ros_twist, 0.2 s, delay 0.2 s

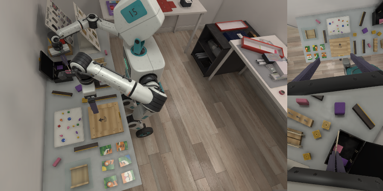R 573 -304 100, -2 1 -100, 96 26 -1, 3. L 379 275 426, 0 0 -100, 0 -100 0, 128. Base. Camera 320 694 1121, -23 -47 -85, -95 29 10

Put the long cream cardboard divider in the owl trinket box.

right_twist: {linear: {x: 0.036, y: 0.004, z: -0.066}, angular: {x: -0.02, y: -0.01, z: -0.19}}
right_gripper: {position: 0.000}
left_twist: {linear: {x: 0.000, y: 0.000, z: 0.000}, angular: {x: 0.00, y: 0.00, z: 0.00}}
left_gripper: {position: 0.128}
cmd_vel: {linear: {x: 0.000, y: 0.000}, angular: {z: 0.00}}
